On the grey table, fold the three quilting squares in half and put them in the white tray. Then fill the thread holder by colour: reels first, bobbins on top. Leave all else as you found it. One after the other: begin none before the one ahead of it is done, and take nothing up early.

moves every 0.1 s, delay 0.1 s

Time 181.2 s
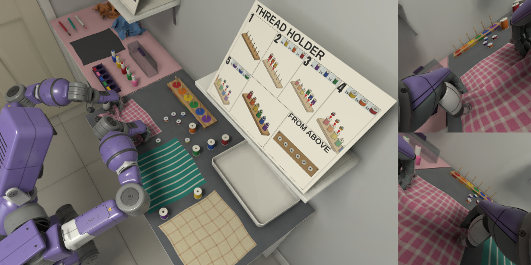C556 R437767424504600503578495563021t515529625i521566626m504566625r488566622e450729339 L406768461503600503422504437020t515470624i521435625m504434625r488434622e313741455

Lt500498500i500502500m500502500r500505500
Rt499490501 Lt500495499i500503500
Lt500496499r500504500
R500503500t500501500i500498500m500499500r500496500 L501502501t501493498i500504499m500502499r500503500
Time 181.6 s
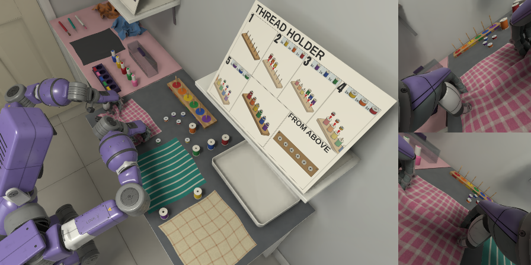C556 R437767424504600503578495563023t515528625i521566626m504566625r488566622e450729339 L406768461503600503422504437017t515469624i521437625m504436625r488439622e313741455

Rt501508498i500496499m500498499r500494500 L502501502
R501503501t500505500i500495500m500495500r500497500 L502501502t501492498i500504499m500503499
R503503502t501505499i500498500m500499500r500497500 L503500502t500494499i500503499
R504503503t501510498i500497499m500498500r500497500 L503500502m500502500r500501500
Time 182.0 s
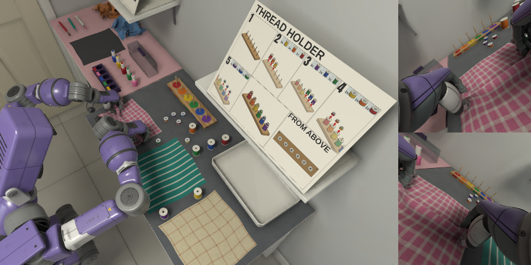C556 R437767424504600503577495563019t514528625i521562625m504562625r488561622e449729339 L407768461503600503422504437006t516461622i521442624m504439624r488441622e314741455

R504503503t502516496i500494498m500497499r500496500 L503500503t500497499i500502499m500502500r500502500
R504503502i500494498m500496499 L503500502t500497499i500502500
R503502502 L503500502i500502500m500502500
Rt500505498i500497499m500498499r500499500 Li499503500r500501500
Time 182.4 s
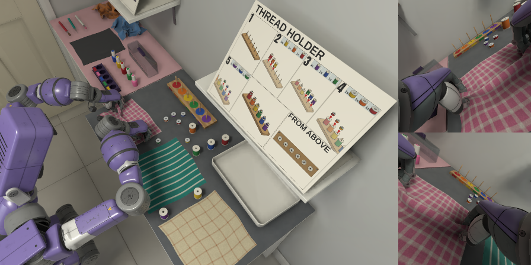C556 R439768425504600503578495563002t516541622i521557624m504559624r488557622e449729339 L408768462503600503422504437001t516458621i521443624m504441624r488443622e315741455

R501500501r500499500 L501500501t500497499r500501500
R501500501 L501501501t500496499i500503499m500502500r500502500
Rm500499500 Li500503499
Li500503499
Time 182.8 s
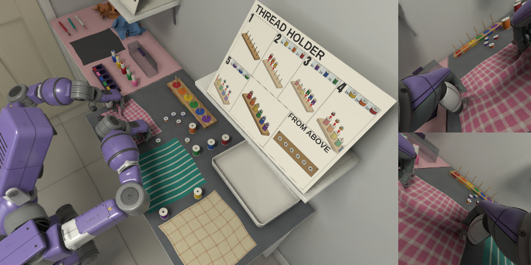C556 R439768426504600503578495563001t516542622i521557624m504559624r488556622e449729340 L408768463503600503422504437000t515459622i521444624m504442624r488444622e315741456

Lt501495499i500503499
Lr500501500
Li500504499m500502499
Lt501495498
Lr500501500
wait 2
L500500500
hold
R500499500 L500499500
R500498500 L500498500
R500497500 L500497500
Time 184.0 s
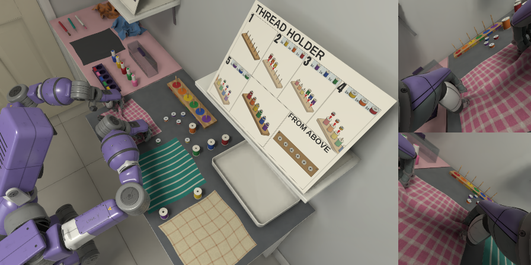C556 R439768426504600503578495563001t516542622i521557624m504558624r488556622e449729340 L408768463503600503422504437000t515459622i521444624m504443624r488446622e315741456

R500496500 L500496500
R500495500 L500495500
R500494500 L500493500500500499500
R500492500 L500491500
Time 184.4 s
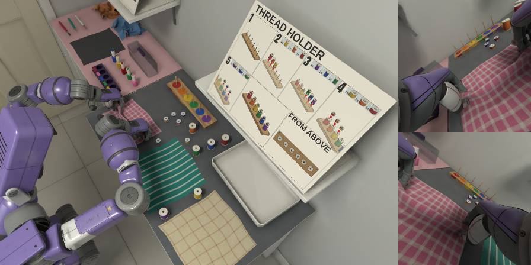C556 R439766426504600503578495563001t516542622i521557624m504558624r488556622e449728340 L408766463503600503422504437000t515459622i521445624m504443624r488446622e316741456

R500490500 L500490500501500499500
R499488501501500499500 L501489499
R499488501 L500488499
R499488500 L500488500
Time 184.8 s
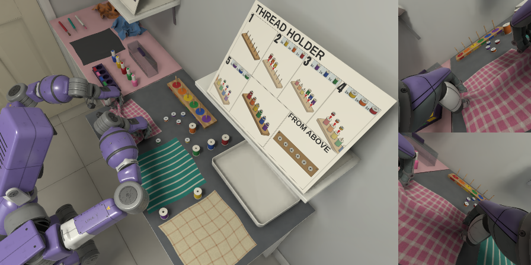C556 R439762426504600503578495563001t516542622i521557624m504558624r488556622e449726340 L408762462504600503422506437000t515459622i521444624m504443624r488446622e316739456

R500490500 L500490500501500499500
R500492500501500499500 L501492500
R500494500 L500494500
R500496500 L500496499
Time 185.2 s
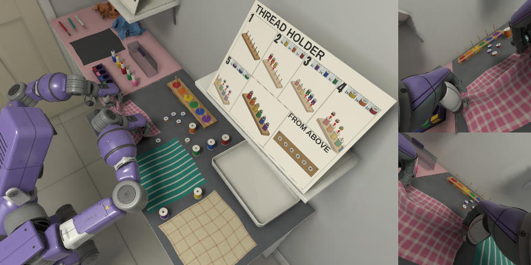C556 R439758426505600504577493563001t516542622i521557624m504558624r488556622e448724340 L409758462505600504422507437000t515459622i521444624m504443624r488446622e317738456

hold
hold
hold
R501497500 L500497500e498496500
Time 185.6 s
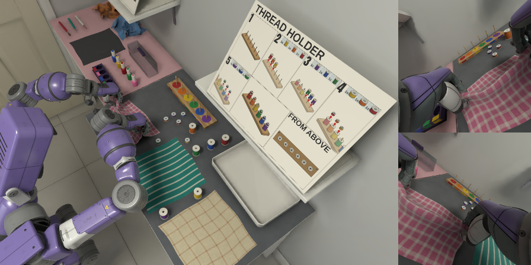C556 R439757426506600505577493563001t516542622i521557624m504558624r488556622e448723340 L409757462505600504422507437000t515459622i521444624m504443624r488446622e317738456

R500493500 L500493500500499499500
R500489500500500499500 L500489501501499499500
R500487500501499499500 L500487500501500499500
R500484500501499499500 L500485500501500499500
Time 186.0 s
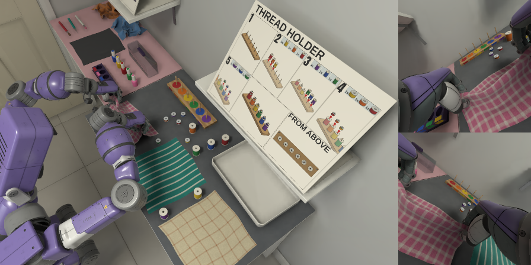C556 R439754426506600505577492563001t516542622i521557624m504558624r488556622e448722340 L409753462506600505423508437000t515459622i521444624m504443624r488446622e317736456

R500483500501500498500 L500484500501500498500
R500482500502500498500 L501482500501500498500
R500482500502500498500 L501481500502500498500
R500482500502500498500 L500482500502499498500
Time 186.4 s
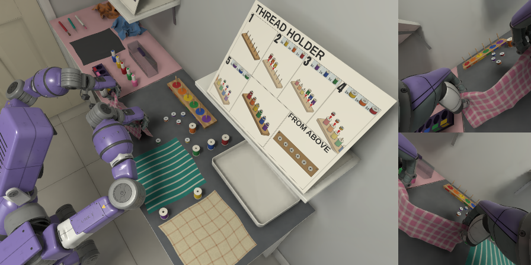C556 R439746426509599507577489563001t516542622i521557624m504558624r488556622e447718340 L409746462509599507423511437000t515459622i521444624m504443624r488446622e318734455

R500483500502500498500 L500483501502499498500
R501483500502500497500 L501483501502500498500
R502483500502500497500 L502483501502501497500
R502482501503500497500 L503482501503501496500
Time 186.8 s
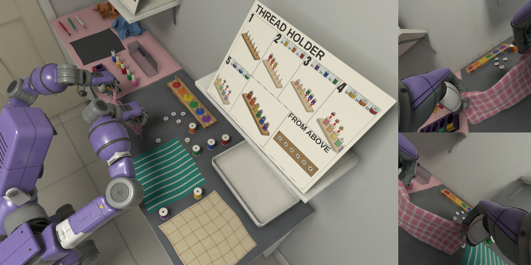C556 R439739426512599510576484563001t516542621i521557624m504558624r488556622e446715339 L409739463512599510424515437000t515459622i521444624m504443624r488446622e319731455

R503482502503501496500 L504482502504501496500e501492499
R504482502503501495500 L505482502504501496500
R503482501504501495500 L505482503503501495500
R504483501504501495500 L505484503503501495500
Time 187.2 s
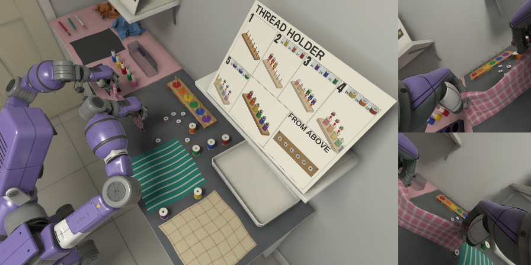C556 R441731427518597514576477561001t516542621i521557624m504558624r488556622e445711339 L411731464518597515424523439000t515459622i521444624m504443624r488446622e320729455

R504486501503501496500 L505486502503500496500
R503489502503501497500 L504489501503500497500
R502492501502501498500 L503491501502501497500
R501496500501500499500
